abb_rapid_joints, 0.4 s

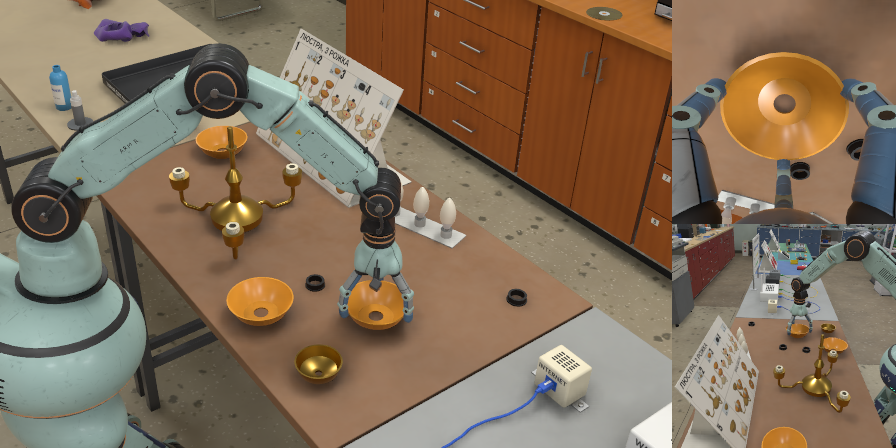R joints 55 44 86 9 46 -149, 315 -473 46, 1 0 -100, 3 100 0, 123, tips 0 -71 148, 60 34 147, -60 34 147. Torso joints 287. Base. Camera -790 -1125 1150, 67 46 -58, 56 -83 0
MoveAbsJ [54.9,44.5,85.9,8.6,45.6,-149.3], vmax, fine, tool0;
g_MoveTo 123.1;
Set_thumb [0.0,-70.7,147.7];
Set_index [60.3,34.0,146.8];
Set_middle [-59.8,33.9,147.0];
Set_torso [286.9];
Set_base [0.0,0.0,0.0];

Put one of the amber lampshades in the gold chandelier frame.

MoveAbsJ [50.2,37.7,91.2,8.0,46.6,-144.0], vmax, fine, tool0;
g_MoveTo 105.8;
Set_thumb [0.0,-61.0,149.0];
Set_index [46.0,26.4,148.8];
Set_middle [-45.8,25.9,149.0];
